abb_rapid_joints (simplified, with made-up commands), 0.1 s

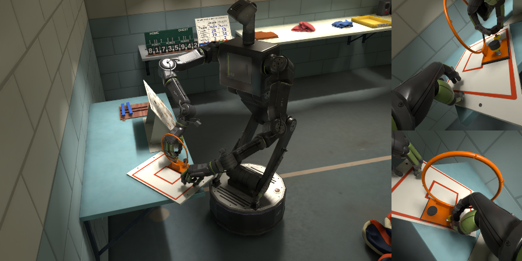R joints 88 16 -117 88 48 -62 101, 546 -43 781, -2 0 -100, 99 -13 -2, 15, tips 15 30 124, 23 59 125, 6 62 125, -10 43 56, -22 42 50. L joints 39 21 -31 55 88 -45 -67, 631 138 738, 26 -32 -91, -57 71 -41, 29, tips 15 -26 124, 24 -69 125, 6 -70 125, -10 -40 66, -22 -39 59. Torso joints 380. Base. Camera 1428 1037 1724, -59 -62 -51, -70 71 -6
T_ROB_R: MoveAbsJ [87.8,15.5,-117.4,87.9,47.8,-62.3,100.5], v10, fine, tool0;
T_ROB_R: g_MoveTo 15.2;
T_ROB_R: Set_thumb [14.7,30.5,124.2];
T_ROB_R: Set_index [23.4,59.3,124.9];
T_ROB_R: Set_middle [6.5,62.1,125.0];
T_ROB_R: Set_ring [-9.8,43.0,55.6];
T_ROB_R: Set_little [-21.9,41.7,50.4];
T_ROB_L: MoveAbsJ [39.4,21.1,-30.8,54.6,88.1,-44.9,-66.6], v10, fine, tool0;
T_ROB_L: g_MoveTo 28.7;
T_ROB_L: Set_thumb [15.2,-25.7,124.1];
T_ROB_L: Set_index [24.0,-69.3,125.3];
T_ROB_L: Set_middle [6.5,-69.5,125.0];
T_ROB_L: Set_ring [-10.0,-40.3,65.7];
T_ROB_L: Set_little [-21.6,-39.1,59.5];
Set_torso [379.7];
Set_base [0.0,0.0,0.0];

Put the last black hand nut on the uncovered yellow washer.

T_ROB_R: MoveAbsJ [87.6,15.4,-117.4,87.6,47.6,-62.3,100.7], v30, fine, tool0;
T_ROB_R: g_MoveTo 0.3;
T_ROB_R: Set_thumb [14.9,46.3,119.2];
T_ROB_R: Set_index [22.4,54.6,123.6];
T_ROB_R: Set_middle [5.8,51.6,120.5];
T_ROB_R: Set_ring [-9.9,43.3,55.5];
T_ROB_R: Set_little [-21.2,40.8,51.1];
T_ROB_L: MoveAbsJ [39.0,20.7,-30.5,53.4,88.6,-44.9,-68.2], v80, fine, tool0;
T_ROB_L: g_MoveTo 42.0;
T_ROB_L: Set_thumb [14.1,-12.1,125.5];
T_ROB_L: Set_index [24.0,-69.5,125.3];
T_ROB_L: Set_middle [6.4,-69.7,125.1];
T_ROB_L: Set_ring [-10.1,-40.4,65.8];
T_ROB_L: Set_little [-21.3,-39.1,59.5];
